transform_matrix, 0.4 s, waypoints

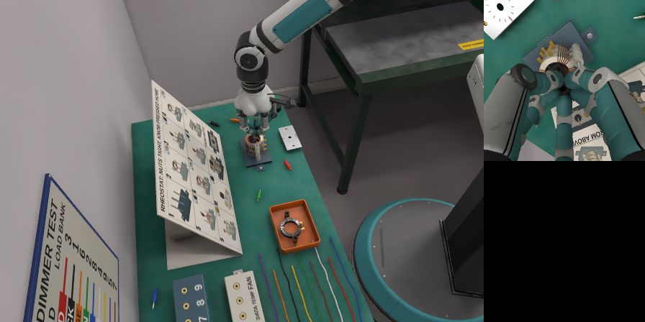R 690 13 127, 0 1 -100, 93 37 0, 14, tips 0 -15 146, 13 -4 146, 9 12 147, -9 12 147, -13 -4 146. Camera 555 717 884, 16 -60 -78, -98 -17 -7
matrix: -0.372 0.928 -0.005 0.690 0.928 0.372 0.006 0.013 0.007 -0.002 -1.000 0.127; gripper: 0.014; thumb: 0.000 -0.015 0.146; index: 0.013 -0.004 0.146; middle: 0.009 0.012 0.147; ring: -0.009 0.012 0.147; little: -0.013 -0.004 0.146

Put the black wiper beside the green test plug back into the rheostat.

matrix: -0.372 0.928 0.001 0.700 0.928 0.372 0.001 0.000 0.001 0.001 -1.000 0.126; gripper: 0.000; thumb: 0.000 -0.007 0.142; index: 0.001 0.000 0.139; middle: 0.001 0.001 0.140; ring: -0.002 0.001 0.140; little: -0.001 0.000 0.139
